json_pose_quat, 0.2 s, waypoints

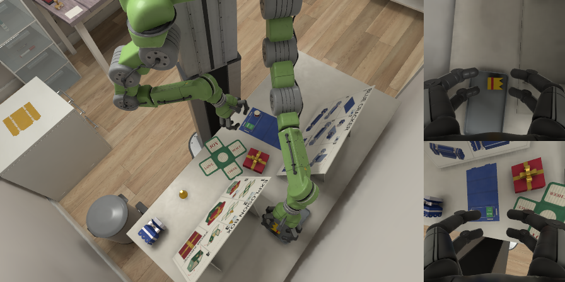R 188 5 148, 23 43 -87, 52 -81 -27, 40, tips 18 -28 130, 18 28 130, -18 28 130, -18 -28 130. L 639 -61 63, 21 -37 -91, -87 -50 0, 50, tips 18 33 133, 18 -33 133, -18 -33 132, -18 34 132. Base. Camera 732 -259 1183, -43 10 -90, 40 91 -9
{"right": {"position": [0.188, 0.005, 0.148], "rotation": [0.187, -0.937, -0.242, -0.168], "gripper": 0.040, "thumb": [0.018, -0.028, 0.130], "index": [0.018, 0.028, 0.130], "middle": [-0.018, 0.028, 0.130], "ring": [-0.018, -0.028, 0.130]}, "left": {"position": [0.639, -0.061, 0.063], "rotation": [0.108, 0.845, -0.488, 0.188], "gripper": 0.050, "thumb": [0.018, 0.033, 0.133], "index": [0.018, -0.033, 0.133], "middle": [-0.018, -0.033, 0.132], "ring": [-0.018, 0.034, 0.132]}, "base": [0.000, 0.000, 0.000]}

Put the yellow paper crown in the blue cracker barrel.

{"right": {"rotation": [0.181, -0.939, -0.242, -0.166], "middle": [-0.018, 0.029, 0.131]}, "left": {"position": [0.639, -0.055, 0.056], "index": [0.018, -0.034, 0.133], "middle": [-0.018, -0.034, 0.132]}, "base": [0.000, 0.000, -0.001]}
